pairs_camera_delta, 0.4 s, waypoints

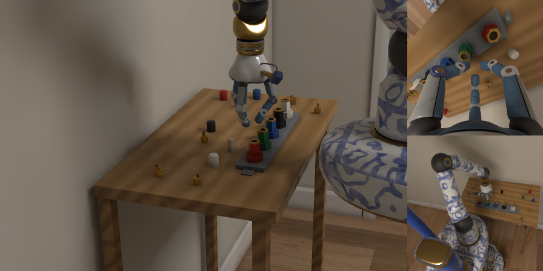R 102 -39 1498, 2 93 38, -100 5 -6, 22, tips 0 -19 146, 17 9 146, -17 10 146. Base. Camera 625, -3 -92 -38

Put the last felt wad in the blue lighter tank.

position x=-41 y=+25 z=+16 rotation rx=+0.6 ry=-3.9 rz=-2.0 grip=+1 thumb thumb_x=+0 thumb_y=-1 thumb_z=+0 index index_x=+0 index_y=+0 index_z=+0 middle middle_x=+0 middle_y=+0 middle_z=+0 | base forward=+0 left=+0 turn_left=+0.0
